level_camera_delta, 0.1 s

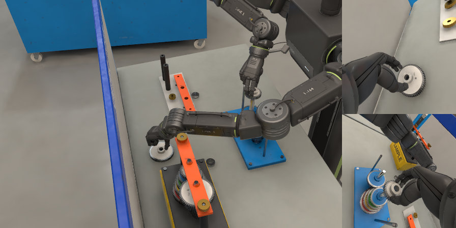R 217 836 962, 0 100 0, -54 0 -84, 32, tips 12 16 104, 21 65 105, 5 57 103, -9 36 47, -19 36 43. L -119 998 873, 0 100 0, 84 0 -54, 40, tips 12 -13 104, 20 -66 106, 5 -66 105, -8 -34 56, -18 -33 50. Base. Camera 1047, -6 70 72, 100 8 0

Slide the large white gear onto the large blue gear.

R501513500500500500486t503517496i498488498m500497499r500500500l500500500 L500510500500500500499t499500500i500499500m500500500r500500500l500500499
